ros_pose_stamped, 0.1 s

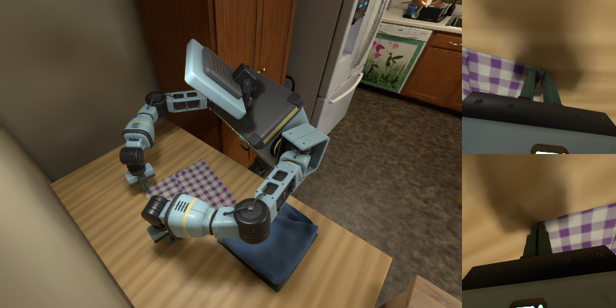R 594 -133 814, 1 -1 -100, -100 -3 -1, 2. L 586 158 813, -5 -1 -100, 100 7 -5, 15. Base. Camera 609 633 1644, -38 -61 -69, -84 55 -2
right_pose: {position: {x: 0.5935, y: -0.1333, z: 0.8135}, orientation: {x: -0.716, y: 0.698, z: -0.004, w: 0.000}}
right_gripper: {position: 0.0019}
left_pose: {position: {x: 0.5864, y: 0.1582, z: 0.8130}, orientation: {x: -0.682, y: -0.730, z: 0.022, w: 0.015}}
left_gripper: {position: 0.0155}
base: {forward: 0.0000, left: 0.0000, turn_left: 0.000}

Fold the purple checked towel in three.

right_pose: {position: {x: 0.5936, y: -0.1342, z: 0.8095}, orientation: {x: -0.716, y: 0.698, z: -0.004, w: -0.002}}
right_gripper: {position: 0.0039}
left_pose: {position: {x: 0.5864, y: 0.1582, z: 0.8090}, orientation: {x: -0.682, y: -0.730, z: 0.022, w: 0.015}}
left_gripper: {position: 0.0115}
base: {forward: -0.0001, left: 0.0001, turn_left: 0.000}
